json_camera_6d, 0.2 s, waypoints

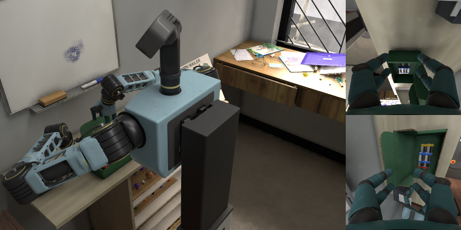R -302 23 1390, -32 61 72, 70 67 -25, 41, tips 19 -28 131, 19 28 131, -19 28 131, -19 -28 131. L -374 201 1359, 24 62 75, -77 -35 53, 56, tips 19 36 131, 19 -37 131, -19 -36 131, -19 36 131. Base. Camera 1865, 0 -84 -55
{"right": {"position": [-0.302, 0.023, 1.390], "rotation": [0.634, -0.425, 0.646, 0.702, 0.666, -0.251], "gripper": 0.041, "thumb": [0.019, -0.028, 0.131], "index": [0.019, 0.028, 0.131], "middle": [-0.019, 0.028, 0.131], "ring": [-0.019, -0.028, 0.131]}, "left": {"position": [-0.374, 0.201, 1.359], "rotation": [-0.588, 0.707, -0.393, -0.772, -0.346, 0.533], "gripper": 0.056, "thumb": [0.019, 0.036, 0.131], "index": [0.019, -0.037, 0.131], "middle": [-0.019, -0.036, 0.131], "ring": [-0.019, 0.036, 0.131]}, "base": [0.000, 0.000, 0.000]}

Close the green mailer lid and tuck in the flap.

{"right": {"position": [-0.328, 0.016, 1.399], "rotation": [0.634, -0.425, 0.646, 0.702, 0.666, -0.251], "gripper": 0.040, "thumb": [0.019, -0.028, 0.131], "index": [0.019, 0.028, 0.132], "middle": [-0.019, 0.028, 0.131], "ring": [-0.019, -0.028, 0.131]}, "left": {"position": [-0.364, 0.211, 1.387], "rotation": [-0.588, 0.707, -0.393, -0.772, -0.346, 0.533], "gripper": 0.075, "thumb": [0.019, 0.047, 0.131], "index": [0.019, -0.047, 0.131], "middle": [-0.019, -0.046, 0.131], "ring": [-0.019, 0.046, 0.131]}, "base": [0.000, 0.000, 0.001]}
